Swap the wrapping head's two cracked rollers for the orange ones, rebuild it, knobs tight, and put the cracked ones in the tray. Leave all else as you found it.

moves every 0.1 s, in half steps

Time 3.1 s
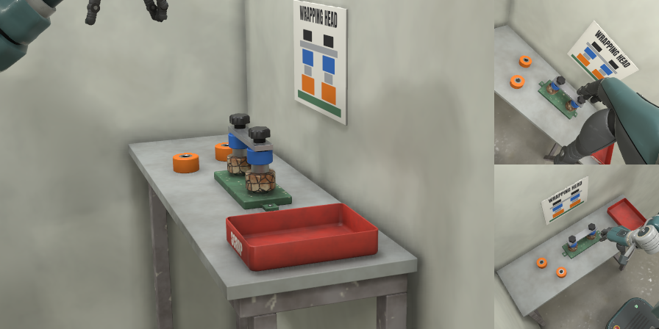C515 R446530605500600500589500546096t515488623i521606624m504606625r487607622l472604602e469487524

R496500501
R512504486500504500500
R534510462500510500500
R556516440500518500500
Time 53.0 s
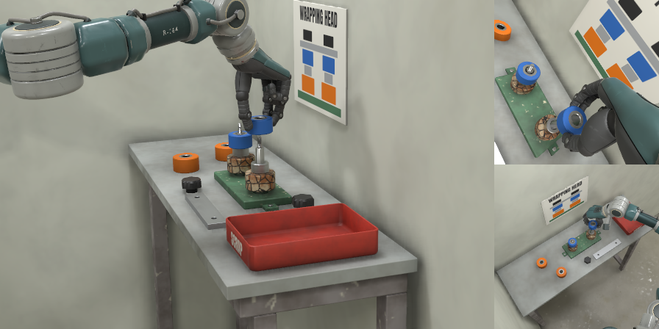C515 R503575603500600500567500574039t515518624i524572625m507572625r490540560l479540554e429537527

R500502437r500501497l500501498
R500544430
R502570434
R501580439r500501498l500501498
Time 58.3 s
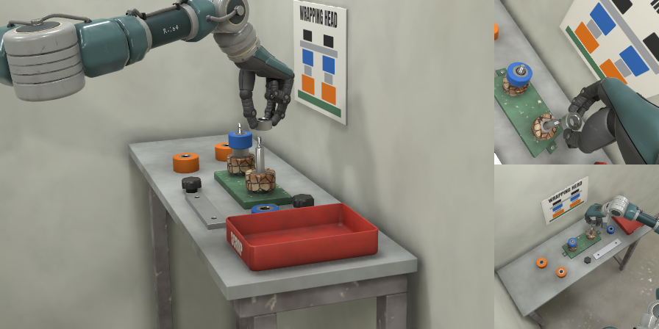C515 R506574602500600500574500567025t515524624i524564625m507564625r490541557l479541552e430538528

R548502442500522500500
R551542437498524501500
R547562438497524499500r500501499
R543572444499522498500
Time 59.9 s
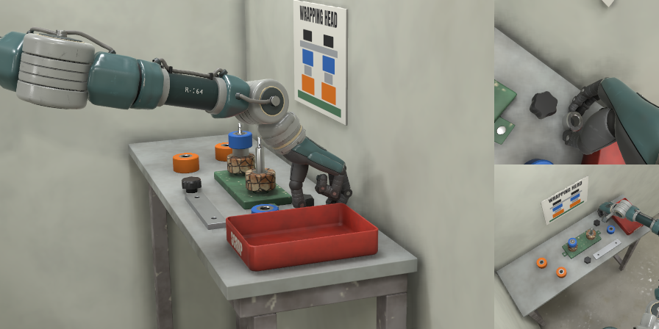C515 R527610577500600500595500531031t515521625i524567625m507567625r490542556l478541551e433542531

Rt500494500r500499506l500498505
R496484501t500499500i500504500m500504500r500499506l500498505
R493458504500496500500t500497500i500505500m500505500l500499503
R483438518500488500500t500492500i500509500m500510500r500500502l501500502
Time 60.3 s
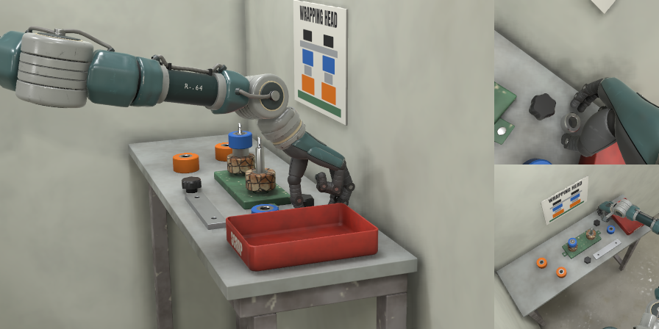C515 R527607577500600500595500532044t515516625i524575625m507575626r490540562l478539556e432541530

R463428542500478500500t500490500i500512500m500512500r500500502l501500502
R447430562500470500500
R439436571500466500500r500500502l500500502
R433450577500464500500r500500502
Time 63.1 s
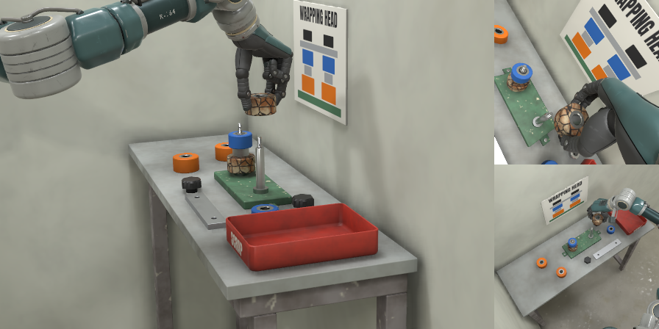C515 R504565596500600500567500574047t515514625i524576625m507576625r490541557l479540552e428536526

R507490405
R506520403
R506540408r500501499l500501499e463494470
R505550412e467500475
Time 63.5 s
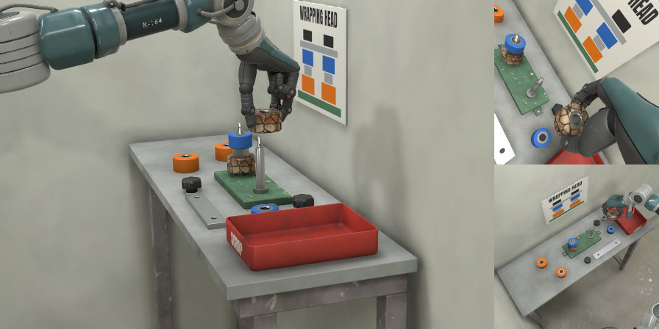C515 R506571575500600500567500574047t515514625i524576625m507576625r490542556l478542551e420533519

R506556414
R505562418
R504566423
R504570427
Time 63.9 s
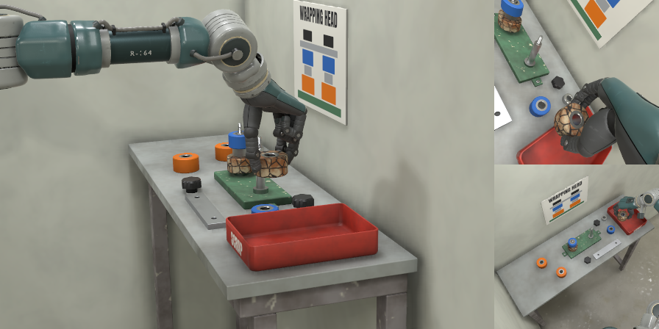C515 R508585558500600500567500574047t515514625i524576625m507576625r490542556l478542551e415533516

R505574431
R503580438
R503578451
R500570468
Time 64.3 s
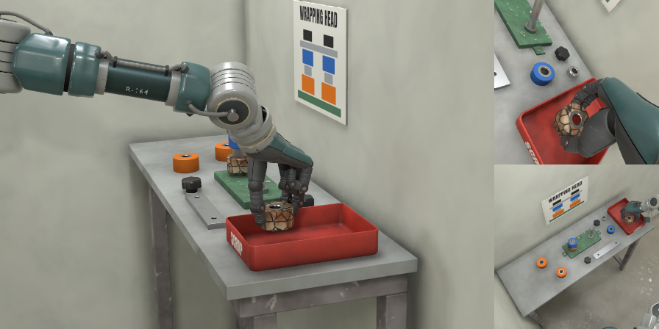C515 R509602546500600500567500574047t515514625i524576625m507576625r490542556l478542551e415533516

R499552484t500511499i500495500m500495499
R496526495t500501500i500499500m500499500
R496508499t500499500i500501500m500501500
Rt500499500i500502500m500501500
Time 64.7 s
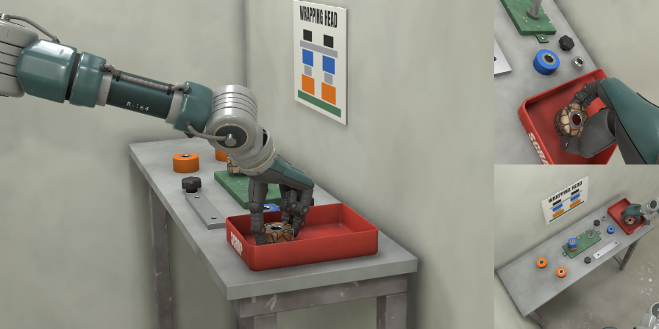C515 R509607544500600500567500574050t515512625i524577625m507578626r490542556l478542551e417534517

Rt500498500i500502500m500502500
Rt500498500i500503500m500503500
Rt500493500i500508500m500509500r500498502l500499501
R499498503t500494500i500508500r500498506l501498505
R499488503t500496500l500498504
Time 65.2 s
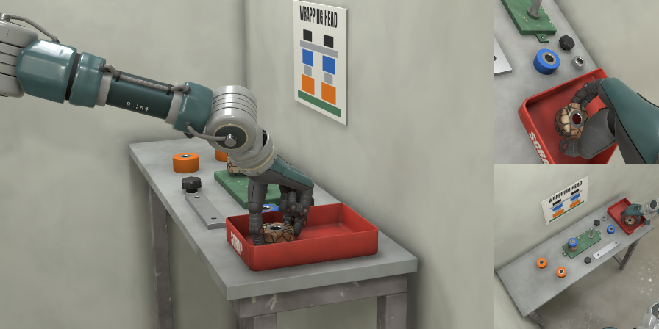C515 R509608544500600500567500574063t515507625i524585626m507585626r490540558l478541552e417534517

R497460503l501498504
R493436511r500500502l500499504
R483426537r500500502l501500504
R473432566r500500502e484494489
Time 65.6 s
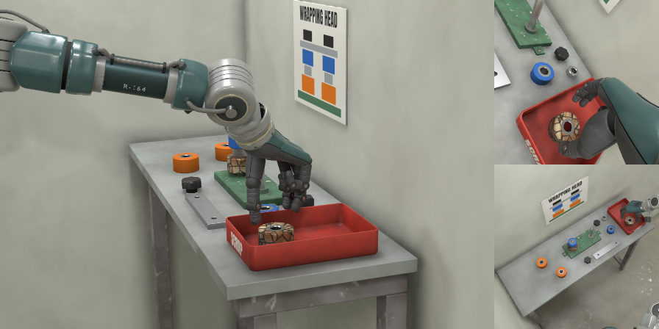C515 R508597548500600500567500574066t515506625i524587626m507587626r490540563l478539558e414532515

R465444585r500500502e484498490
R462458595r500500502l500500501
R460470597r500500502
R461474599
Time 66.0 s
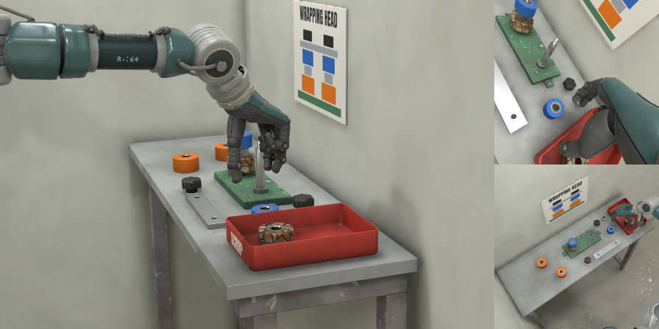C515 R500587567500600500567500574066t515506625i524587626m507587626r490540565l479539560e411531514

R460478602
R458482602
R458486602
R460488602
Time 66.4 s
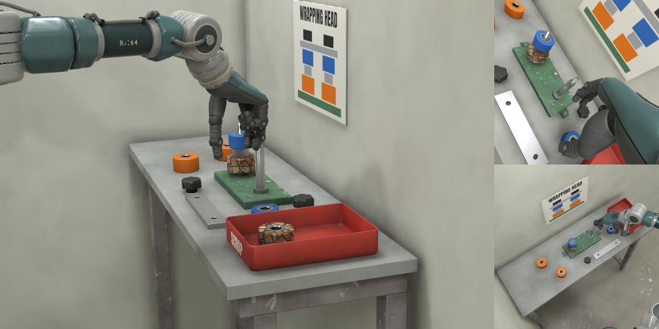C515 R492583588500600500567500574066t515506625i524587626m507587626r490540566l479539560e415531516

R458490602
R458494602
R458498602
R458500602
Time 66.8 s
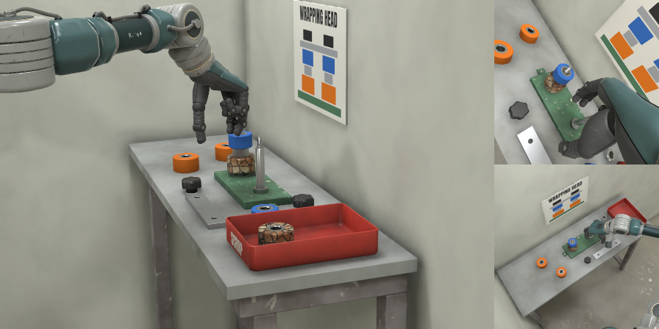C515 R484582610500600500567500574066t515506625i524587626m507587626r490540566l479539560e424535522

R458504602
R458506602
R457510600
R459516600e553520567
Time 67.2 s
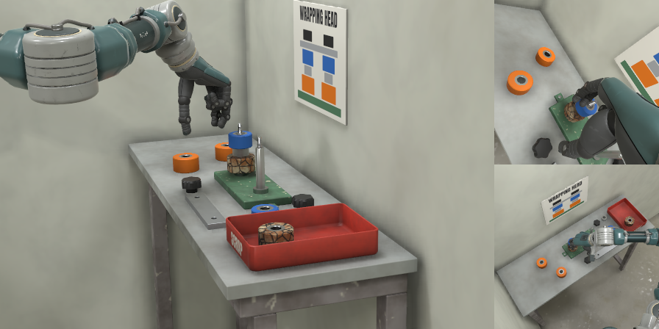C515 R475584632500600500567500574066t515506625i524587626m507587626r490540566l479539560e436541534

R458522598e551518572
R460528597e546526577
R462542590
R466554576
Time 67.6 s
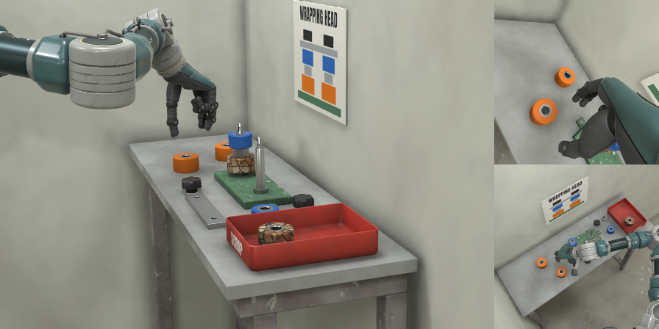C515 R468590652500600500567500574066t515506625i524587626m507587626r490540566l479539560e446546551

R476560550
R485552526
R493528511
R497508503
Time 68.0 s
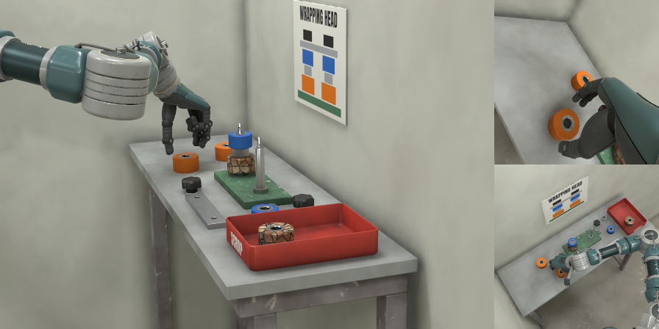C515 R465601660499600500567500574066t515506625i524587626m507587626r490540566l479539560e448552558

hold
hold
hold
R497514499
R497528499499500498500t500502500i500498500m500497500
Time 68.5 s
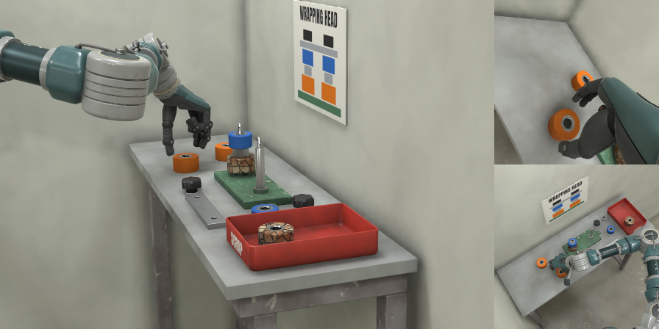C515 R465602660500600500567500574066t515506625i524587626m507587626r490540566l479539560e448552558

R497534499t500504500i500495500m500495500
R498528501
R496518501t500504500i500495500m500495500
Rt500503500i500495500m500495500
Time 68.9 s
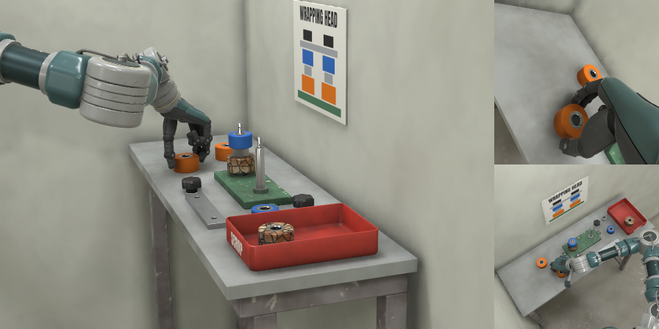C515 R465608660500600500567500574057t515509625i524582626m507582626r490540566l479539560e448555558

Rt500504500i500495500m500494500
Rt500504500i500495500m500494500
Rt500504500i500495500m500499500
Rt500499500i500494500
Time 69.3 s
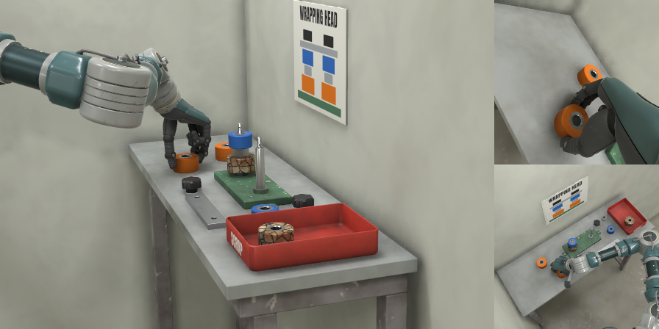C515 R465608660500600500567500574049t515512625i524576626m507578626r490540566l479539560e448555558

Rt500503500i499498500m500497499
Rt500511499i499496499m499493498r500500498l500500498
R499494498t501518497i499494498m499491497r500500497
R501468496t501519497i499492498m500491498l501500497
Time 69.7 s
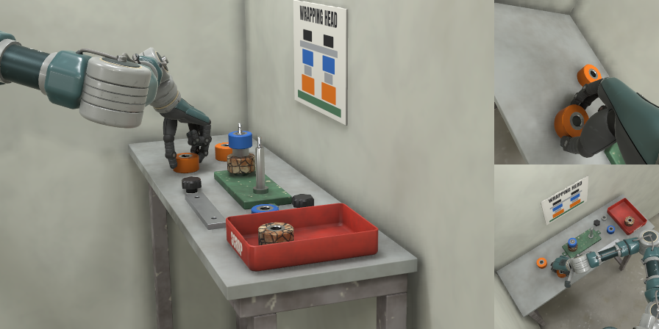C515 R465607659500600500567500574047t515514624i524575625m506576625r490540564l479539558e448555558

R505438490t501519497i499491499m500490498r500500497
R517418475i499491499r500500497l501501498
R528414457r500500497l500500498
R540420443t500518497r500500497l500500498e483456447
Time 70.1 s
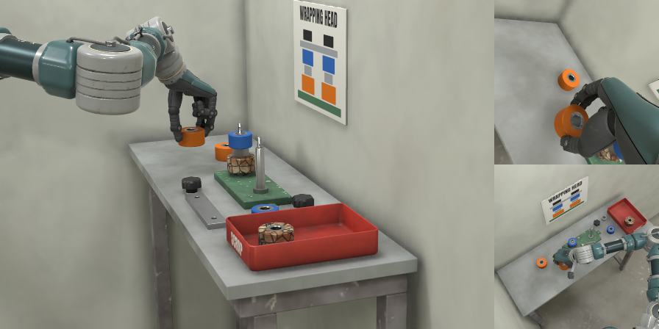C515 R470591653501600500567500574046t516514624i524575625m506576625r490540561l479540555e447548553

R546430434e476462447
R550442429r500501497l500501498e471472444
R551452424e469474445
R554458421
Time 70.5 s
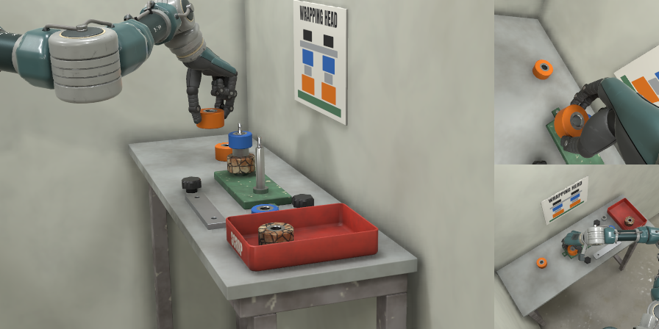C515 R481579637501600500567500574046t515514624i524575625m506576626r490541558l479541553e441541541

R557462418r499501499l500501498
R557470416
R559476416
R559486416r500501499
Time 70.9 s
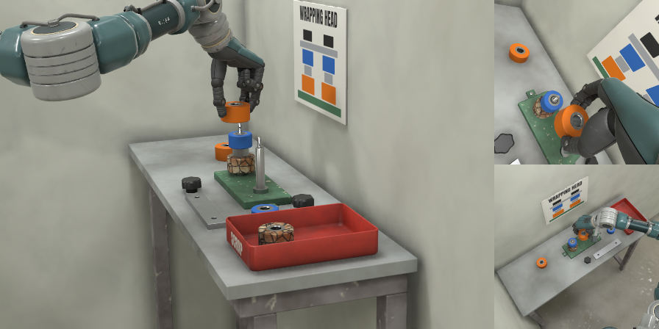C515 R494573619500600500567500574046t515514624i524575625m506576626r490542557l478541551e435538532

R557494418
R544508435
R529518455
R513516477
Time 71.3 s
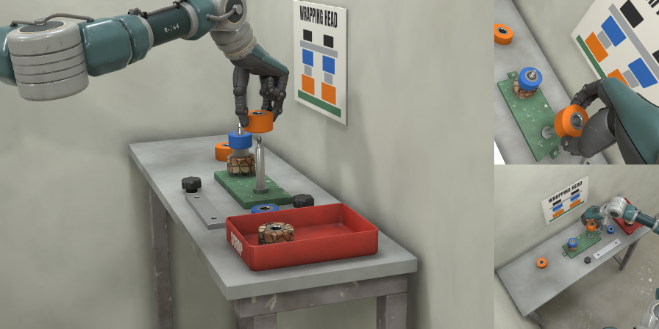C515 R503576606500600500567500574046t515514624i524575625m506576626r490542556l478541551e431538529

hold
hold
hold
R496522501
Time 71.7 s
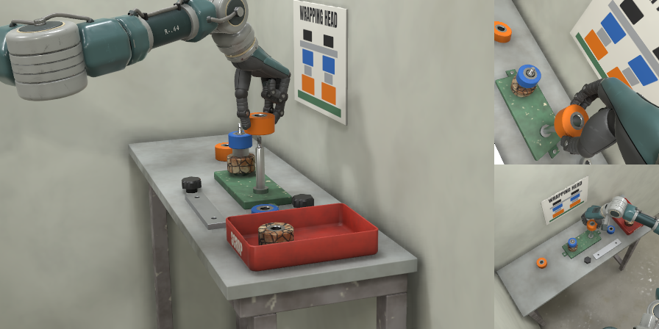C515 R503577606501600500567500574046t515514624i524575625m506576626r490542556l478541551e431538528

R496546501
R496554499
R496546501
R496552501
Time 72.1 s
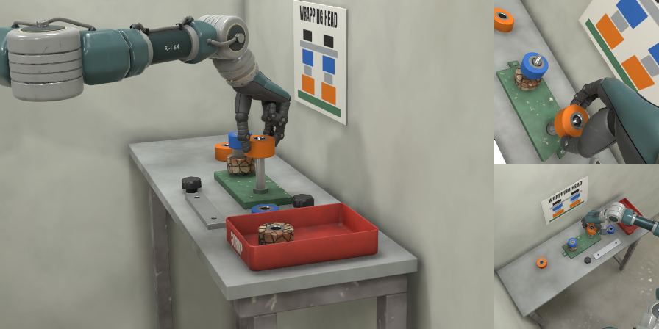C515 R503588606501600500567500574046t515514624i524575625m506576626r490542556l478541551e430538528

R496562501
R498566501
R498558501t499514498i500493499m500492498
R498536501t500505500i500498500m500497500
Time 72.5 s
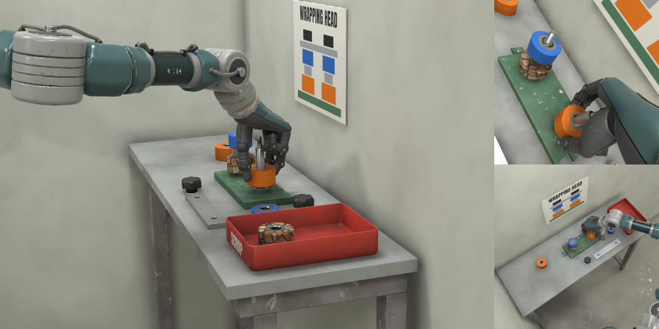C515 R503601606500600500567500574047t515514624i524575625m506576626r490542556l478541551e431540528

R496516499500500500500t500499500i500501500m500501500
Ri499502500m500501500
Rt500499500i500502500m500502500
Rt500498500i500503500m500503500
Rt500495500i500507500m500507500r500499501l500499501
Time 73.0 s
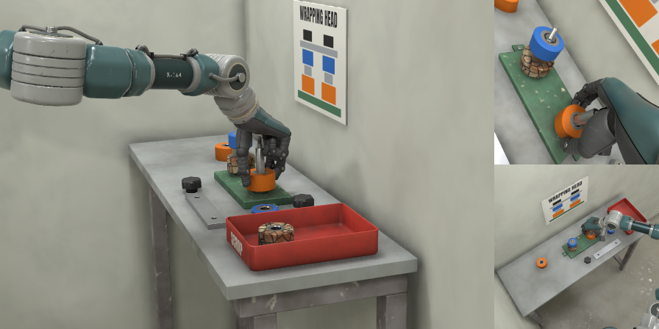C515 R503602606500600500567500574051t515511624i524577626m506578626r490542556l478541551e431540529

Rt500493500i500510500m500510500r500497503l500499504
R498496501t500496500m500507500r500499506l500499503
R498474501500502500500r500499505l501499506
R499448498500504500500t500503500i500499500m500498500r500500507l501499506
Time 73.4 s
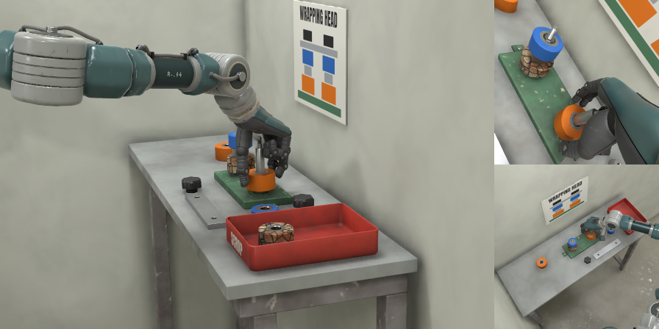C515 R503601606500600500567500574066t515506624i524587626m506587626r490540561l478540555e431540528

R516448478500514500500t500508500i500492500m500492500
R539470452500526500500t500502500i500500499m500499500
R553498432500534500500t500507500i500498500m500497499r500501500l500500499
R559518424500538500500t500502500i500497500m500496500l500500499
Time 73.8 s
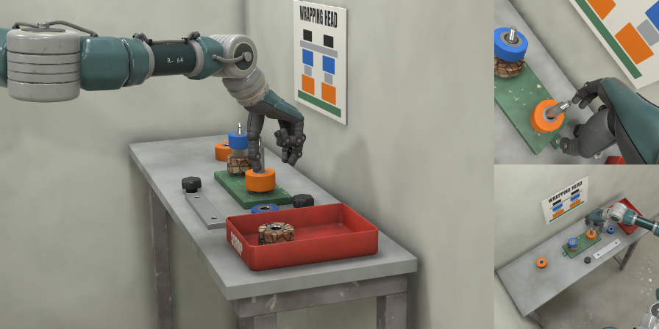C515 R510594597500600500579500562058t515511624i524584625m506583626r490540566l479539560e430539527

R561530421499540498500t500504500m500495500
R559534424499540498500t500504500i500495500m500495500r500500501l500500501
R550532435499534498500t500501500i500499500m500499500
R540528449499528498500t500508499i500496500m500496499r500500499l500500499
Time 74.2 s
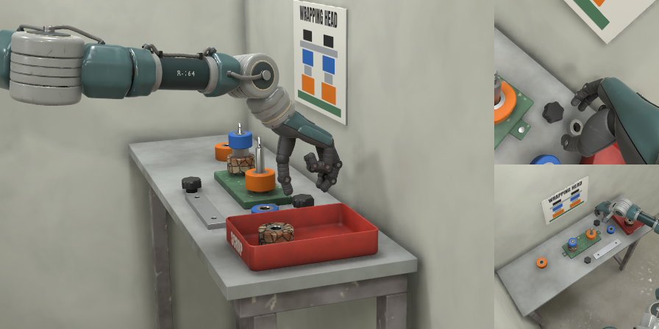C515 R523601581500600500593500538047t515515625i524578625m506578625r490540566l478539560e431540528

R524516469499516498500t500502500i500498500m500499500r500499500l501500500
R506504487500506500500t500506499i500496499m500496499r500500499l501500499
Rt500498500i500499500m500501500r500500501l500500501
Ri500501500m500501500
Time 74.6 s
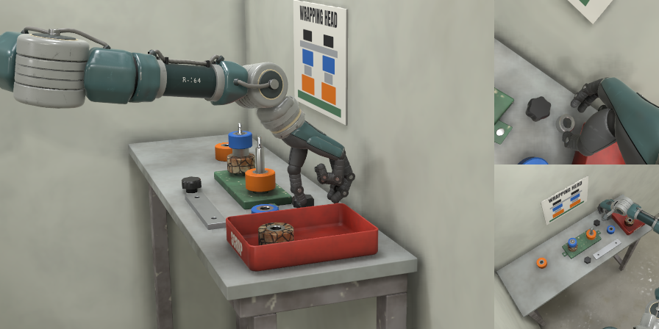C515 R527604576500600501595500530041t515519624i524575625m506575625r490540566l479539559e431541529

R497498503
R497508503i500501500
R497520503t500501500i500498500m500499500e508500506
R498528501t500505500i500495500m500495500
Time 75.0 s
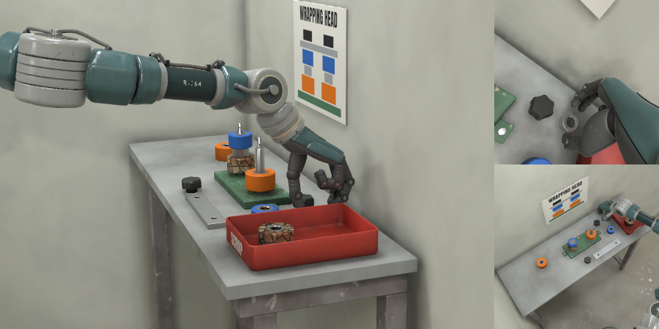C515 R527607577500600500595500531043t515518624i524575625m506576625r490540566l478539560e432541530

R498522501499500498500
R496516499i500495500m500496500
Rt500503500i500495500m500496500
Rt500503500i500495500m500496500
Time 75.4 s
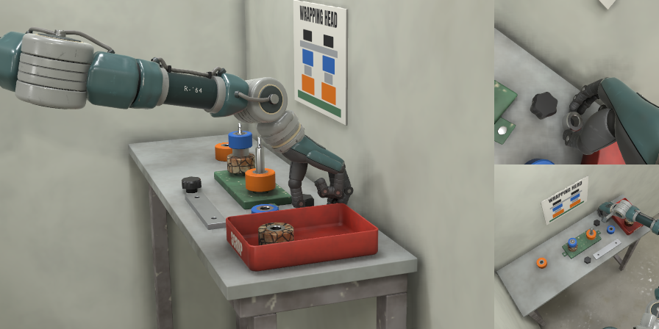C515 R527610577500600500595500531032t515523624i524569625m506570625r490540566l478539560e432542530

Rt500503500i500495500m500496500
Rt500504500i500495500m500496500
Rt500504500i500495500m500496500
Rt500501500i500499500m500499500
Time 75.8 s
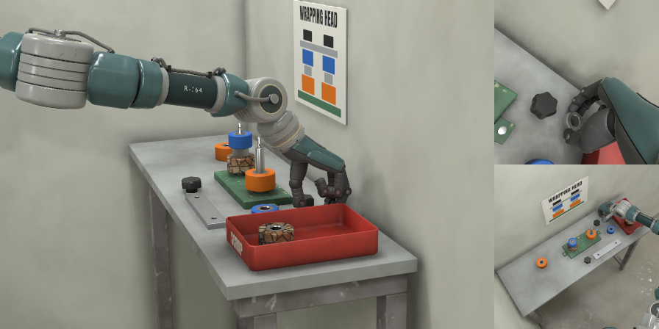C515 R527609577500600500595500531026t515524625i524565626m506566625r490540566l478539560e432542530

Rt501508498i499497499m500497499r500500498l501500498
R496496501t501515496i499494498m500495498r500500497
R492472507500494500500t501517495i499493497m500493497l501500497
R486440515500484500500t501517496i499491498m500491497r500500497
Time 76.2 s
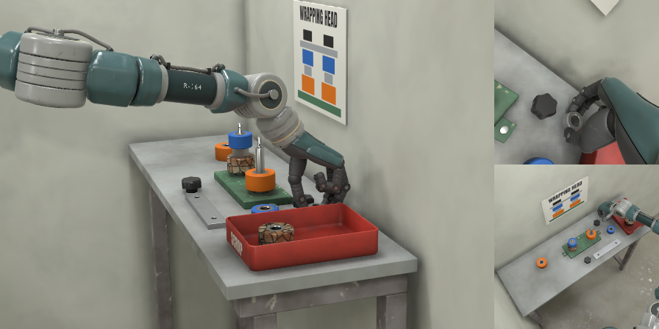C515 R526606578500600500594500534024t515526624i524565625m506567625r490540564l479539557e432541530

R473418532500476500500i499491498r500500497l500500497
R457412550500470500500r500500497
R447416562500466500500m499491497r500500497l500500498
R442422567500466500500r500500497l500501498
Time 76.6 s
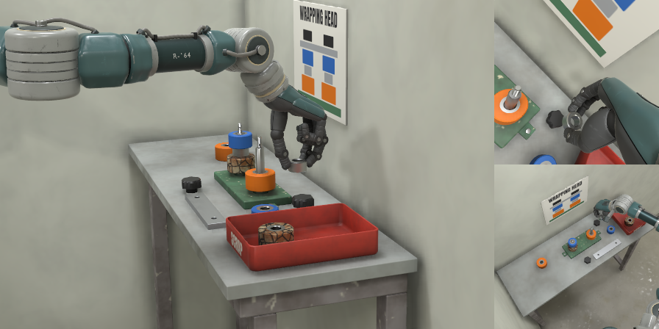C515 R517588588501600500584500554024t515526624i524564626m506566625r490540560l479540555e430538527

R440432572500466500500
R436440574501468502500r500501497l500501498
R442460567501472502500
R453480555501476502500
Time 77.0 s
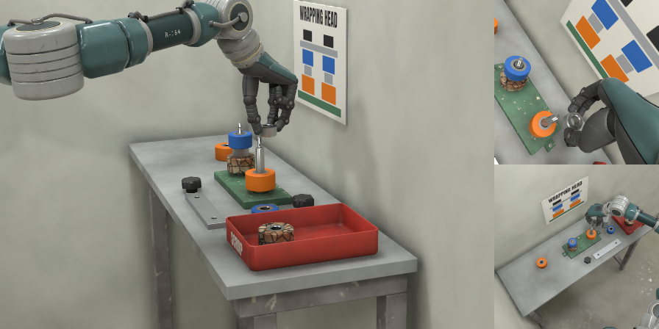C515 R505578603500600500570500571024t515526624i524564626m506566625r490541557l478541552e430537528

R471494533500486500500r499501499l500501499
R485498513502494499500
hold
Rt502517495r500502499l500500499
